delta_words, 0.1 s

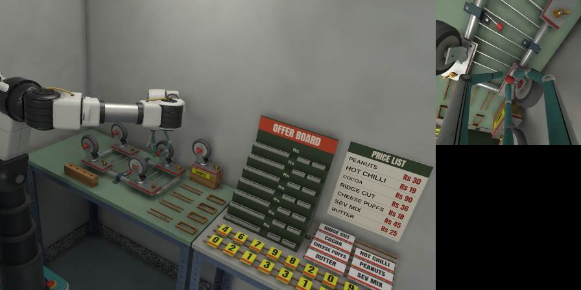R -180 854 1528, 6 99 10, 52 -11 85, 28, tips 0 -20 199, 18 10 199, -18 10 199. Base. Camera 981, 6 45 89, 99 -13 0

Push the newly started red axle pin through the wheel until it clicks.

R left 7 near 15 tipnear 1 ccw 2 tipleft 1 open 1t500500500i499500500m501500500 B500500500
